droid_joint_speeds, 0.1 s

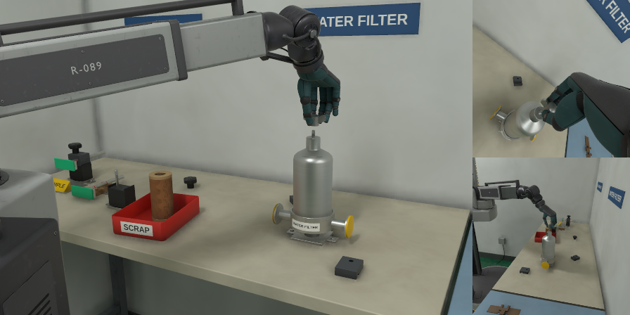R joints 52 97 147 18 -64 -30, 538 -527 1088, 0 0 -100, 91 -42 0, 13, tips 16 33 122, 20 61 122, 4 62 123, -13 57 119, -28 75 108. Torso joints 714. Camera -539 -494 1286, 96 13 -26, 12 -99 -3

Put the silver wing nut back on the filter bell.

[0.00, -0.06, -0.007, 0.01, 0.06, -0.02, 1.00, 0.000, 0.000, 0.000, 0.000, 0.000, 0.000, 0.000, 0.000, 0.000, 0.000, 0.000, 0.000, 0.000, 0.000, 0.000, 0.000]
